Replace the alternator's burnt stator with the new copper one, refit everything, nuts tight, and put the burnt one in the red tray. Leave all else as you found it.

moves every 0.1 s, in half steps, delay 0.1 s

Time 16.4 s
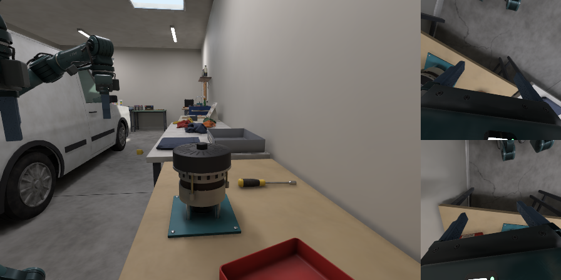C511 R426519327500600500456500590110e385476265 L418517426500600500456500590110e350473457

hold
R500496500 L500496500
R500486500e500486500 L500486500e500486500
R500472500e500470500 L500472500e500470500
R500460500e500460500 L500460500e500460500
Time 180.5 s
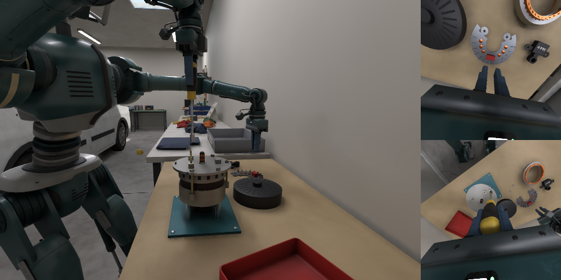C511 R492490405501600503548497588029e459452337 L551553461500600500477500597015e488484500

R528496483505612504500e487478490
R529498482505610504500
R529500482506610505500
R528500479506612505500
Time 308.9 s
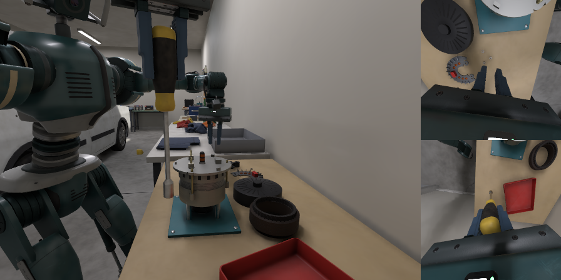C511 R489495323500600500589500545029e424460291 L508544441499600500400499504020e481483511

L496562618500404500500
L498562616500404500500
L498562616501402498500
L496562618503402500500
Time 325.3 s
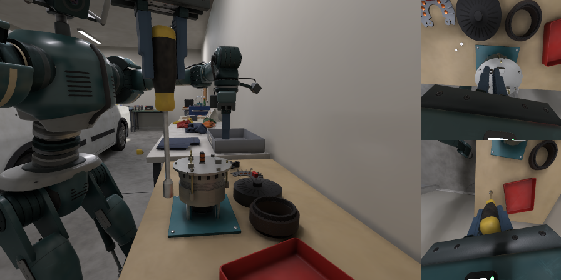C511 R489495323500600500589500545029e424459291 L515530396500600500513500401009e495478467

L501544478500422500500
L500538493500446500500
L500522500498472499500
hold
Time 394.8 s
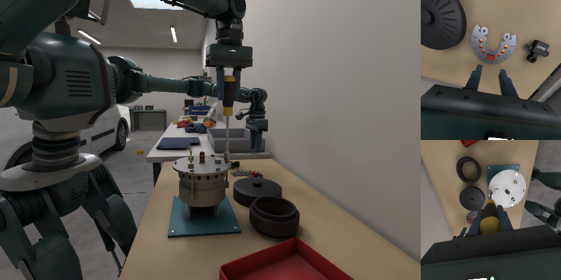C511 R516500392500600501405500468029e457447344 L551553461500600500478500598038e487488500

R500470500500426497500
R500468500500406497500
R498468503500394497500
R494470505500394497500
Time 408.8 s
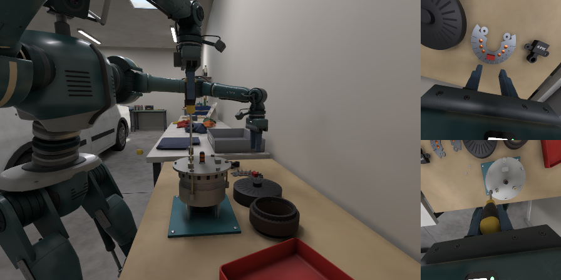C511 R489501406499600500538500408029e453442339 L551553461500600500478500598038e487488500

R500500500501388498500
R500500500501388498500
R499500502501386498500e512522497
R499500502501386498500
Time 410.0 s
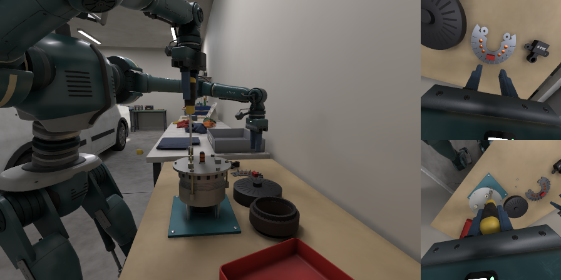C511 R490501406501600499513500599029e460458337 L551553461500600500478500598038e487488500

R500500500501388498500e506514499
R499500502501388498500
R500500500500396500500
R500506500500434500500
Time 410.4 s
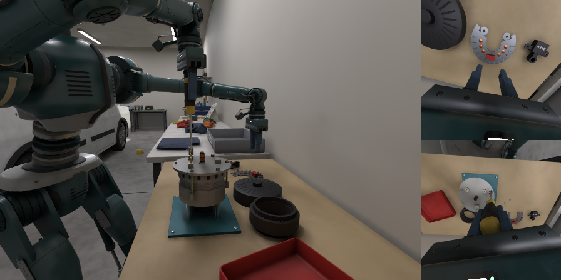C511 R490501406501600500446500584029e461461337 L551553461500600500478500598038e487488500

R502512501500474500500
R500510500
hold
hold
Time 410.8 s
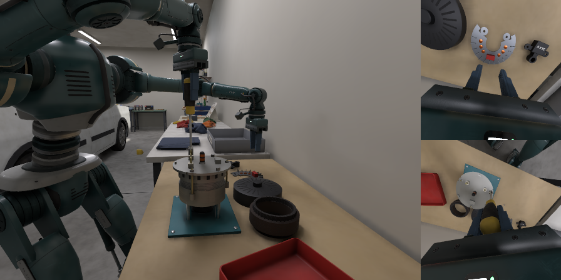C511 R490502406501600500436500577029e462462337 L551553461500600500478500598038e487488500

hold
R500510500500548500500
R500510500500594500500
R501510498499612502500
R501502498499616502500e493478502
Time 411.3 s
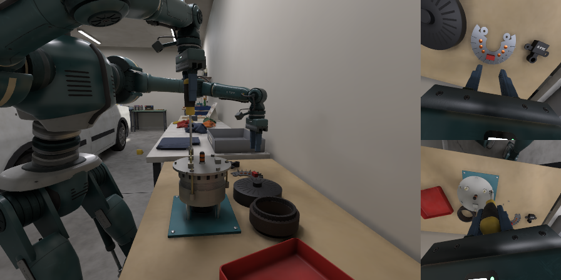C511 R490503406501600500474500597029e461461337 L551553461500600500478500598038e487488500

R500500497499614502500
R498498499499614502500
R498498499499612502500
R498498499499612502500
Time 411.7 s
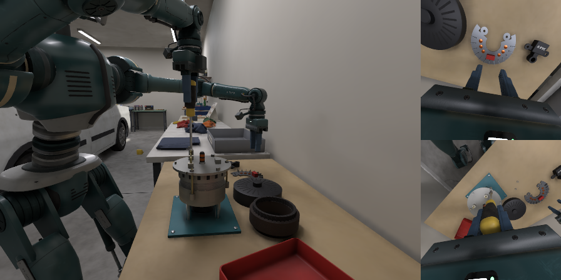C511 R490503406501600500563500577029e460457337 L551553461500600500478500598038e487488500

R498500499499614502500e490474503
R498500499499614502500
R500500500498614503500
R500500500498614503500
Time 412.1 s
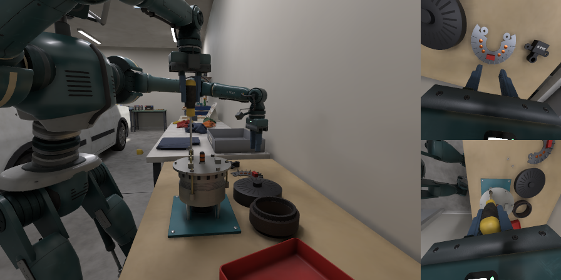C511 R490503406500600500599500514029e458452337 L551553461500600500478500598038e487488500

R498500499499612502500
R498498499499612502500e486472505
R498498499500612503500
R498500499499610502500
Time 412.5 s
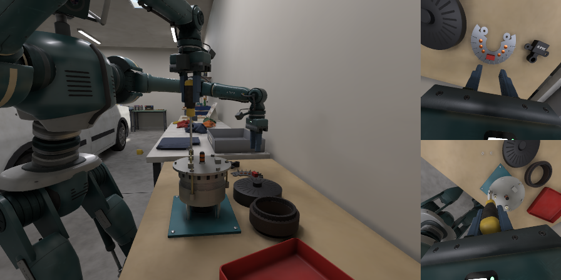C511 R490504406500600500576500435029e455446338 L551553461500600500478500598038e487488500

R497500500499612502500
R500500500499612502500e483468512
R500500500500610503500
R500500500500614503500
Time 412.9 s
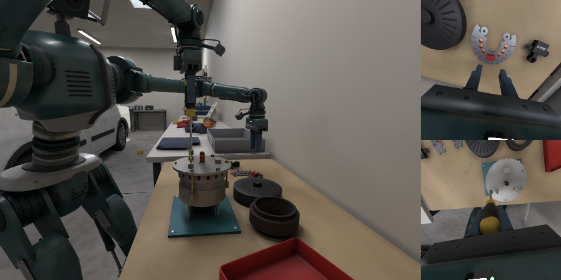C511 R490504406500600501494501400029e452440340 L551553461500600500478500598038e487488500

R500500500499614502500
R500500500499612502500
R500500500499612502500
R500500500499612502500
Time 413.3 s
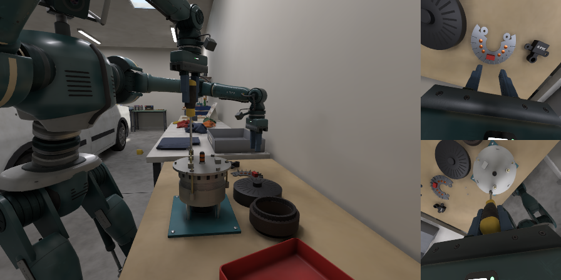C511 R489504406500600501421500439029e448434343 L551553461500600500478500598038e487488500

R500500500499610502500e474464528
R500498500500604500500
R500490500498564499500
R500484500498518499500
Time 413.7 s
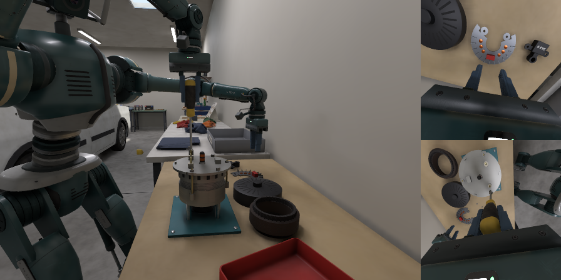C511 R489503406501600501400500503029e443428348 L551553461500600500478500598038e487488500

R501486498498458499500
R501492498501412498500
R500498500500390500500
R500500500500386500500
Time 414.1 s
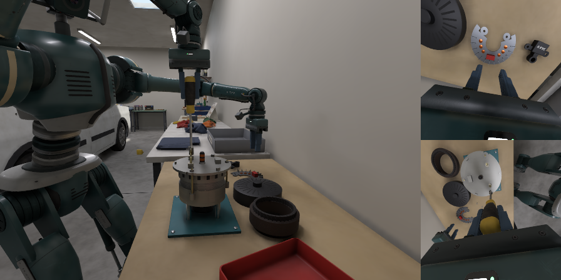C511 R489501405500600500412500452029e446431344 L551553461500600500478500598038e487487500

R500500500501388498500
R500500500501388498500
R500500500501388498500
R500500503501386498500e516526492
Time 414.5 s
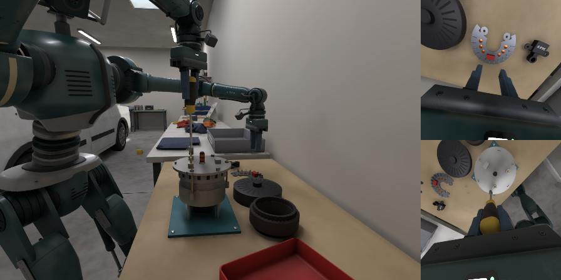C511 R489501405500600501466500406029e451439340 L551553461500600500478500598038e487487500

R499500502501388498500
R500500500500388497500
R500502500500390497500
R500502500500388500500
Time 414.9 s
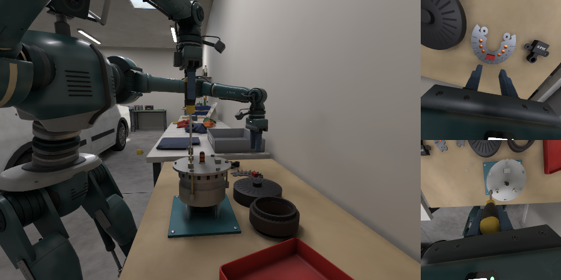C511 R490501406500600500556500417029e454445338 L551553461500600500478500598038e487488500

R500500500500388500500
R500500500501388498500e511522498
R500500500501386498500
R500500500500388500500
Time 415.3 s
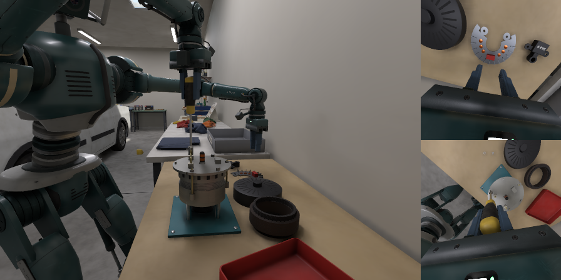C511 R490502406500600500599500486029e457450337 L551553461500600500478500598038e487488500

R502500501500388500500
R499500502501388498500
R499500502501388498500e507516498
R500500500500388497500
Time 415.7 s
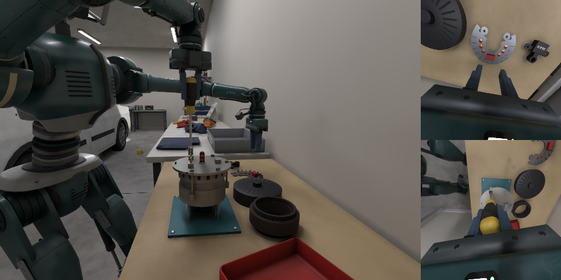C511 R490502406500600500583500556029e459455337 L551553461500600500478500598038e487488501

R500500500498386499500
R500500500500388500500
R502500501500386500500
R499500502500388500500e504514501
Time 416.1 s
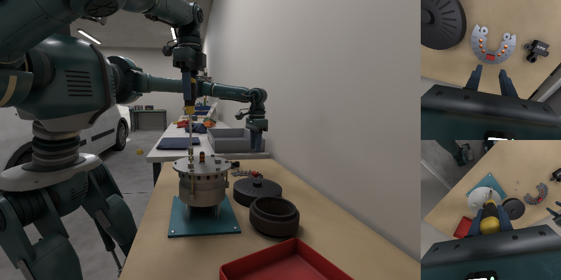C511 R490502406501600499514500599029e461460337 L551553461500600500478500598038e487488500

R499500502500388500500
R499500502501396498500
R500506500501434498500
R501512498
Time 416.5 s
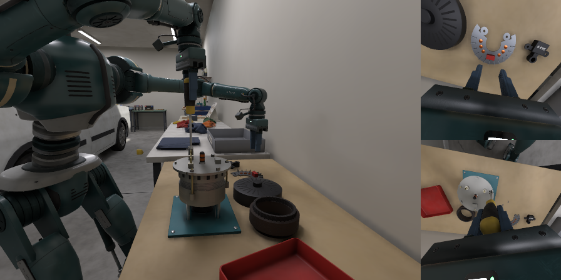C511 R490502406501600500438501579029e462463337 L551553461500600500478500598038e487488500

R500510500500496500500
hold
hold
hold
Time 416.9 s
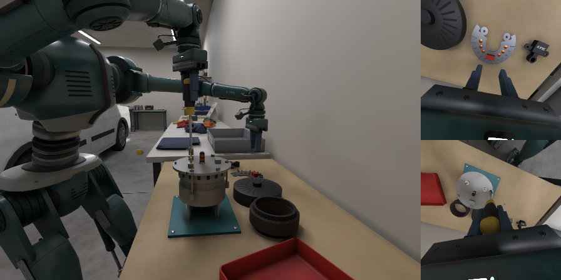C511 R489502406501600500436501577029e462463337 L551553461500600500478500598038e487488500

R503508500499548502500
R503510500499594502500
R501504498500610500500
R500500497500610500500e492476497
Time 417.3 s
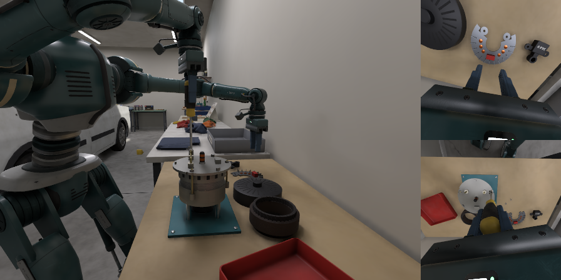C511 R490503406501600500486500599029e461462337 L551553461500600500478500598038e487488500

R500500497499610502500
R500500500499610502500
R500500500497612500500
R498500499499612502500
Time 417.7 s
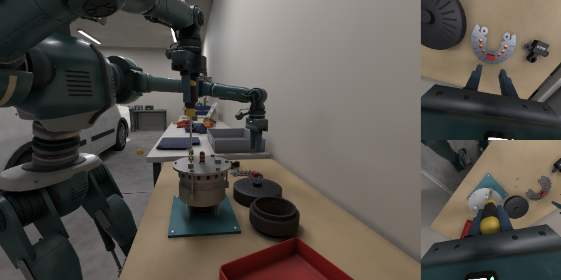C511 R490503406501600500563500578029e460457337 L551553461500600500478500598038e487488500

R500500497499612502500
R498500499499610502500
R498500499499610502500e491474506
R498500499499612502500
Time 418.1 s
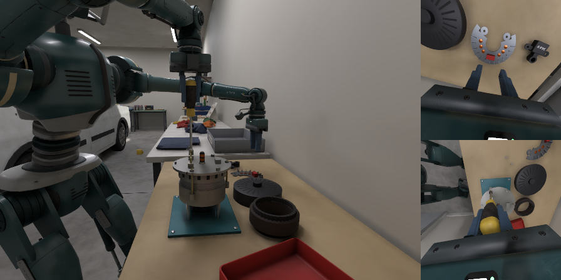C511 R490503406500600500600500507029e458453337 L551553461500600500478500598038e487488500

R500500500499612502500
R500500500499610502500
R500500500499610502500
R498500499499612502500e486472505
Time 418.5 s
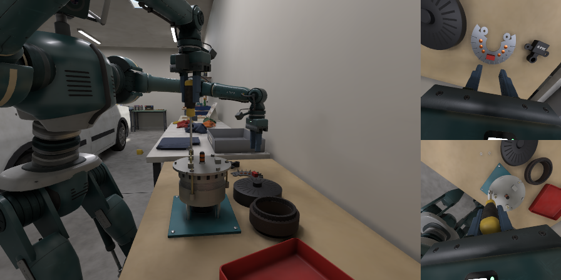C511 R490504406500600500573500432029e456448338 L551553461500600500478500598038e487488500

R498500499499612502500
R500500500499610502500
R500500500499610502500
R500502500499612502500e482470511
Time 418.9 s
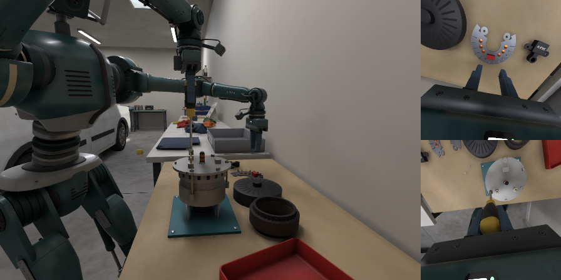C511 R490504406500600500499500400029e453442339 L551553461500600500478500598038e487487500

R500502500499612502500
R501502498499610502500
R501502498499608502500
R501502498500610500500
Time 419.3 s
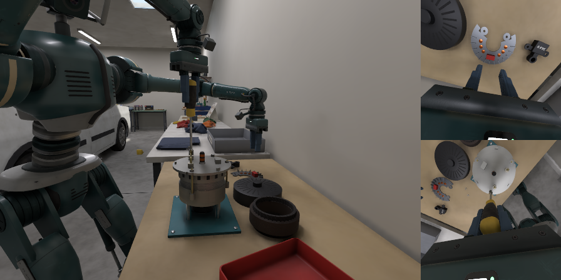C511 R489504406500600501420500441029e449436342 L551553461500600500478500598038e487488500

R500502500499612502500
R501502498499604502500
R501500498500566500500
R501500498498524499500
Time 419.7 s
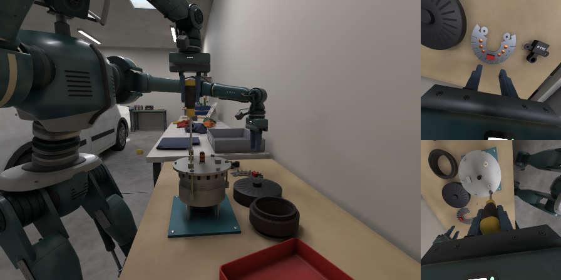C511 R489504406500600501400500494029e446431345 L551553461500600500478500598038e487488500

hold
hold
R501502498498494499500
R501500498498486499500
R501490498498488499500e496494502
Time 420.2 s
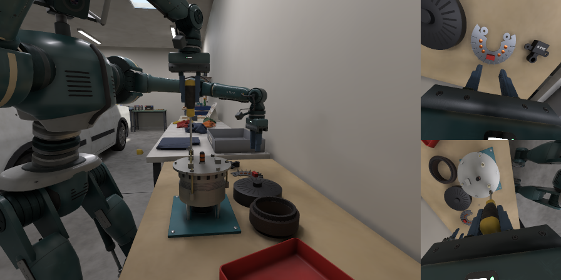C511 R489504406500600501400500493029e446431345 L551553461500600500478500598038e487488500

R501478498e490490503
R500474500e490490503
R499480502500496500500e494494501
R499488502501476498500
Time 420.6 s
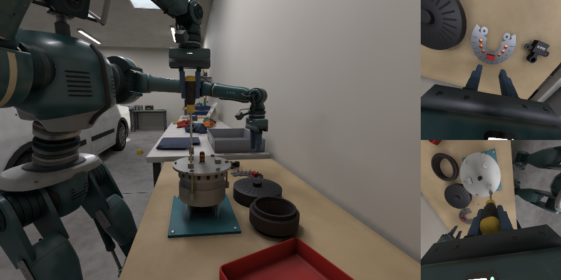C511 R490500405501600500401501489029e444430346 L551553461500600500478500598038e487488500

R498496499501450498500
R497500498500424497500
R497502498501404496500
R496502499500394493500
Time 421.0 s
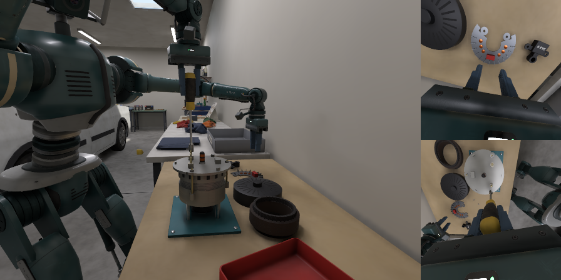C511 R489499405502600501415502448029e447433341 L551553461500600500478500598038e487488500

R494502498499392494500
R495500496499392494500
R497500498498392493500
R497500498498392493500e510522483
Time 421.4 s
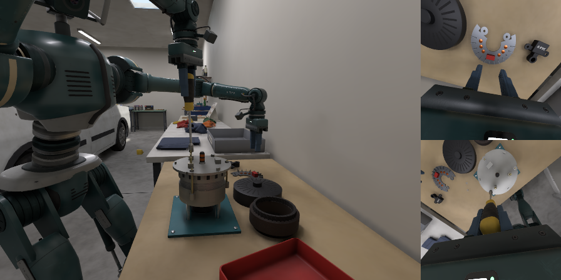C511 R488499405504600503478503402029e450439336 L551553461500600500478500598038e487488500

R496500499498390493500
R496500499498390493500
R497502498496392492500
R497502498496392492500e508522486
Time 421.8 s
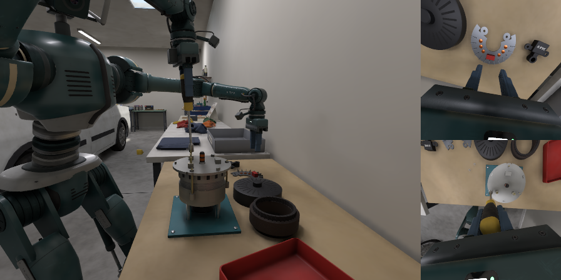C511 R488499404506600504556500417029e453445333 L551553461500600500478500598038e487488500

R495500496494392491500
R494500498494392491500
R497500498494392491500
R497502498494392491500
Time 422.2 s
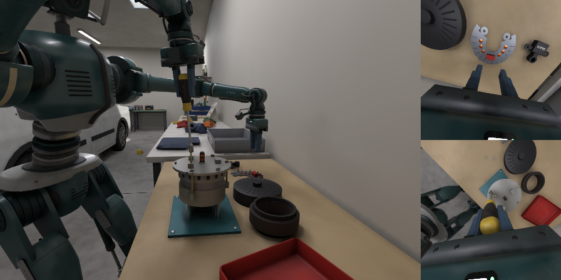C511 R487499404508600506599492494029e455450330 L551553461500600500478500598038e487488500

R496502499493392490500e506518492
R496500499492390491500
R497500498490392490500
R497500498491392488500
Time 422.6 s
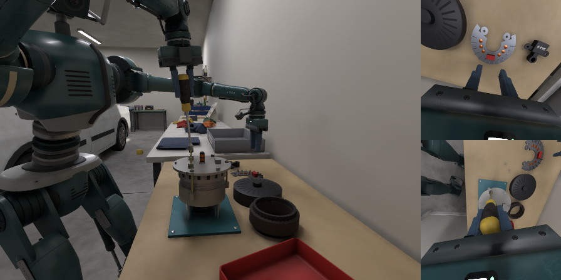C511 R486500403510599506573488567029e456455328 L551553461500600500478500598038e487487500

R497500498491392488500e503516492
R497500498490390490500
R494502498488392489500
R496500499490394487500
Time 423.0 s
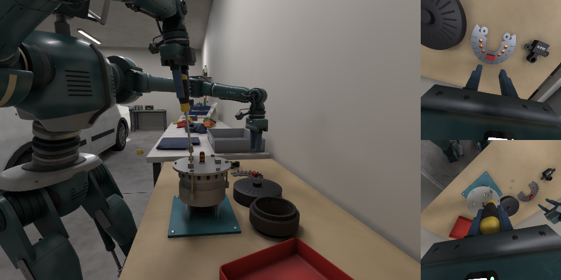C511 R485500403511599508511491599029e457459327 L551553461500600500478500598038e487488500

R497500498490402487500
R497500498492424491500e499506494
R498500499494448495500
R500498500497474498500
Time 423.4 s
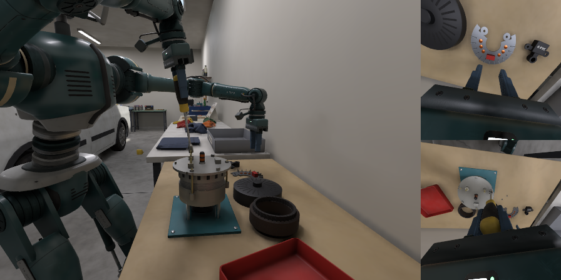C511 R484500402514599509449499586029e457461326 L551553461500600500478500598038e487488500

R500500500498490499500
hold
hold
R500504500
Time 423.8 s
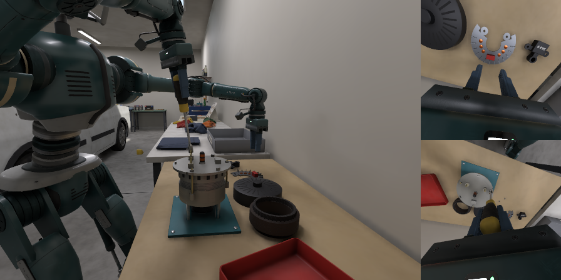C511 R485500402514599509442501582029e457461326 L551553461500600500478500598038e487488500

R500508500
R500512500
R500510500
R500508500
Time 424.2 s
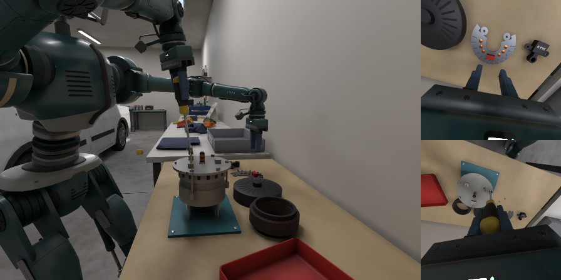C511 R484502403514599509443500582029e458462326 L551553461500600500478500598038e487488500

R498506499
R497504498
R495502496
hold
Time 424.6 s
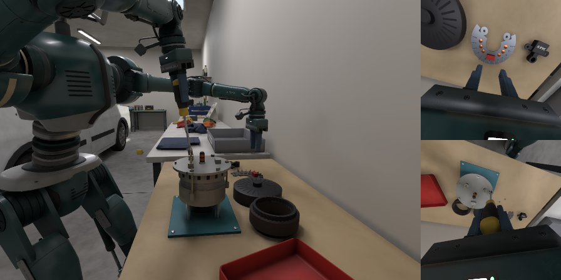C511 R484503402514598510443500582029e457463325 L551553461500600500478500598038e487488500

R498502499
hold
hold
R498504499
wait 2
R504502501498506503500
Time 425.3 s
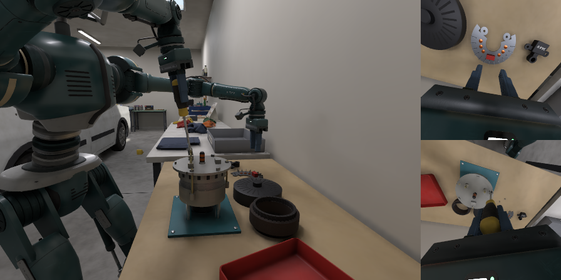C511 R484503402515598510443500582029e457463324 L551553461500600500478500598038e487488500

R511502506499510504500
R517500510497508508500
R522498514493510510500
R519496514494534511500
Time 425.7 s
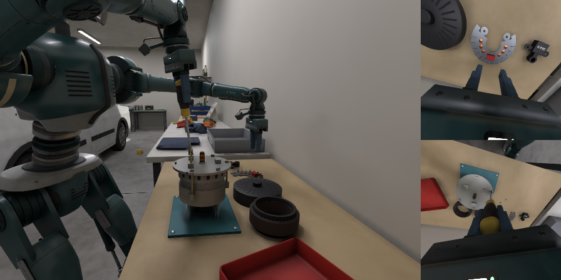C511 R487503405507600504450500587029e459462330 L551553461500600500478500598038e487488500

R517498510497564510500
R509498504502580504500
R504500501504580501500
R503500500504560498500
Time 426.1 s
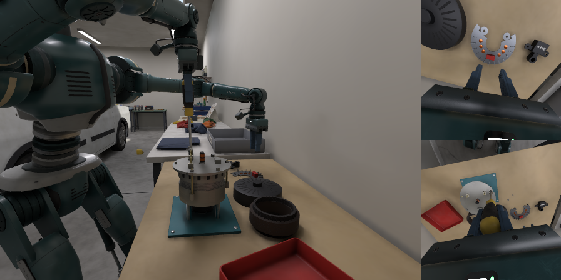C511 R489503405504600502501498600029e460460334 L551553461500600500478500598038e487488500

R503500500503542500500
R503500500501532498500
R502500501501530498500
R502500501502528497500
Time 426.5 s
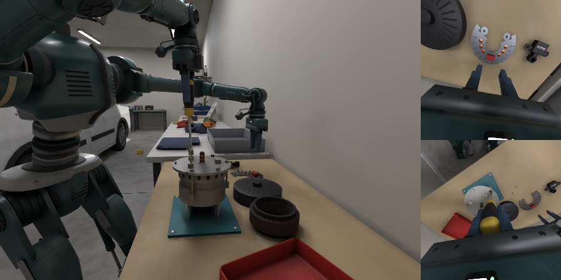C511 R489503405504600502521497598029e460459334 L551553461500600500478500598038e487488500

R503502500501528498500
R504502501501530498500
R504502501500530500500
R504502501500530500500e498488506
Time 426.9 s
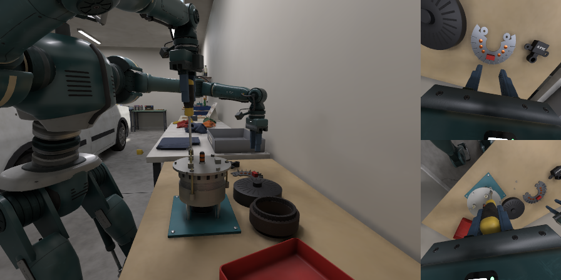C511 R489503405503600501541497591029e460458334 L551553461500600500478500598038e487488500

R504502501500528500500
R504502501500528500500
R504502501499528502500
R504502501500520500500
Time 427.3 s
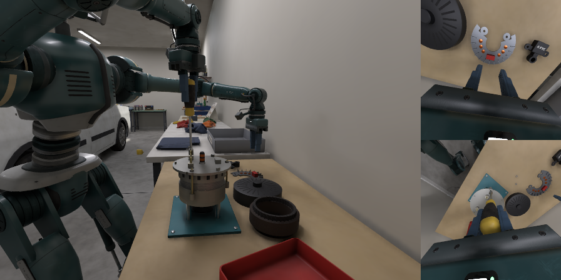C511 R489503406502600501557498582029e459457336 L551553461500600500478500598038e487488500

hold
hold
R503504502500544500500
R505504504499586502500
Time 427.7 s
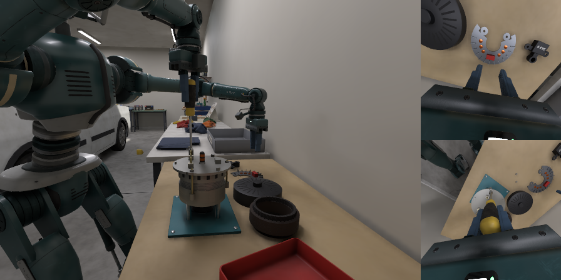C511 R490503406501600500569499573029e459456336 L551553461500600500478500598038e487488500

R503504502499604502500
R502504501500598500500
R500504500500564500500
R502504501500526500500
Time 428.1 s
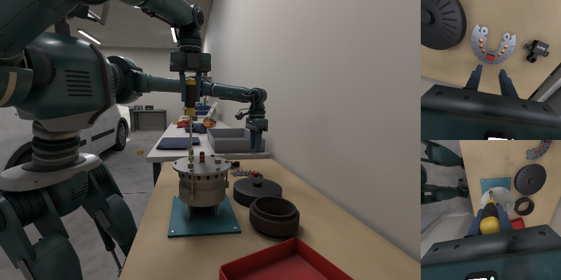C511 R490503406500600499598500519029e458453337 L551553461500600500478500598038e487488500

hold
hold
R500504500501524498500e496490499
R500504500501542498500
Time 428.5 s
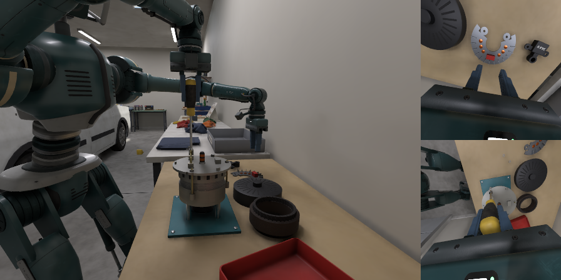C511 R490503406500600499600500508029e458452337 L551553461500600500478500598038e487488500

R500504500500550500500
R503504500502550501500
R503504500502552501500
R500504500500550500500
